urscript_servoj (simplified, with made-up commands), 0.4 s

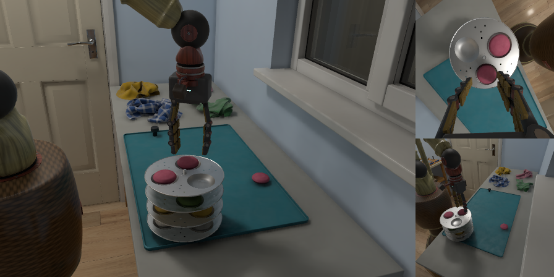R joints 30 -16 56 84 0 55 -80, 451 -238 211, 1 0 -100, -77 64 0, 62. Torso joints 178. Base. Camera 94 -964 617, 44 79 -43, 88 -48 3
servoj([0.5206, -0.2772, 0.9763, 1.4721, 0.0080, 0.9624, -1.3966])
rq_move(135)
set_torso([0.178])
set_base([0.000, 0.000, 0.0000])

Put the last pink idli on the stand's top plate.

servoj([0.4281, -0.0951, 0.9207, 1.3094, 0.0052, 1.0040, -1.5659])
rq_move(127)
set_base([0.000, 0.000, 0.0002])
